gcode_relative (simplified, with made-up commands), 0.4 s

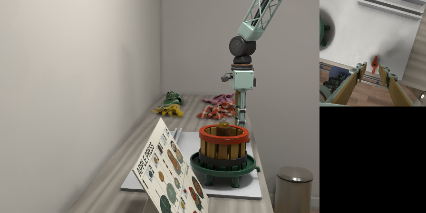R 549 -437 108, 0 2 -100, 13 -99 -2, 50. Base. Camera 638 1205 558, 15 -96 -22, -99 -16 -1

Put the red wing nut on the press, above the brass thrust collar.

G91 G1 X-0.7 Y-3.7 Z-18.0 A0.0 B0.1 C-0.3 S50.2
